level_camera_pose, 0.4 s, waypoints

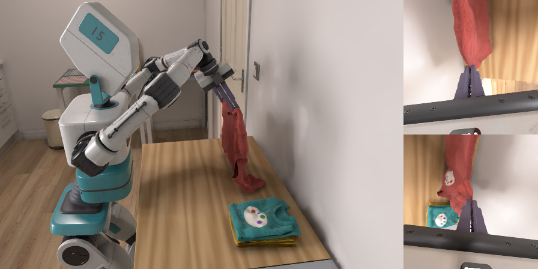R 121 435 1149, 53 84 -5, 84 -52 18, 3. L 88 496 1432, 43 90 5, -89 43 -11, 3. Base. Camera 795, -1 43 90, 100 2 0
R530609537553584495584448518003 L522624608543590505411543489003 B500500500

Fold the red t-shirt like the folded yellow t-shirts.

R520618536541591493590460517000 L512633607531595504406531488000
